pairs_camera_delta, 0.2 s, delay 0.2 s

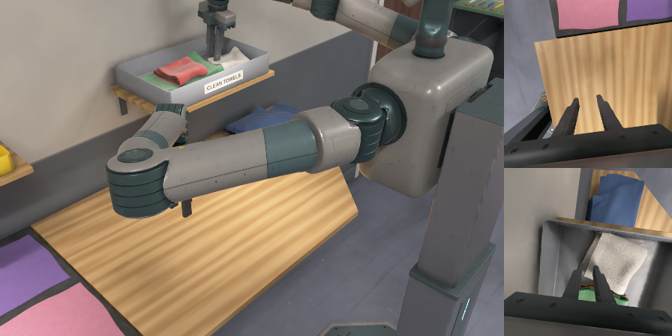R -130 -383 1681, -12 75 65, 72 51 -46, 24. L -186 101 1283, 0 83 56, -73 -38 57, 43. Base. Camera 1015, 0 -83 -56

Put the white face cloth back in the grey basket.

R: position x=-9 y=-7 z=+6 rotation rx=+1.5 ry=-1.1 rz=+1.6 grip=+8 | L: position x=+0 y=+0 z=+0 rotation rx=-0.1 ry=+0.0 rz=-0.1 | base forward=+0 left=+0 turn_left=+0.0
